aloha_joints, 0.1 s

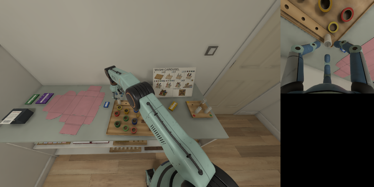R joints -28 66 38 -2 73 -60, 615 324 136, -1 -1 -100, 4 100 -1, 43, tips 0 -30 146, 26 14 147, -25 15 146. Torso joints 315. Base. Head -8 48. Camera 47 200 766, 67 -9 -74, -13 -99 0
[-0.482, 1.144, 0.667, -0.043, 1.267, -1.039, 0.30, 0.000, -0.030, 0.146, 0.026, 0.014, 0.147, -0.025, 0.015, 0.146, 0.315, 0.000, 0.000, 0.000, -0.132, 0.831]

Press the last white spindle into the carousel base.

[-0.486, 1.158, 0.653, -0.041, 1.261, -1.036, 0.30, 0.000, -0.030, 0.146, 0.026, 0.015, 0.146, -0.025, 0.015, 0.146, 0.315, 0.000, 0.000, 0.000, -0.132, 0.832]
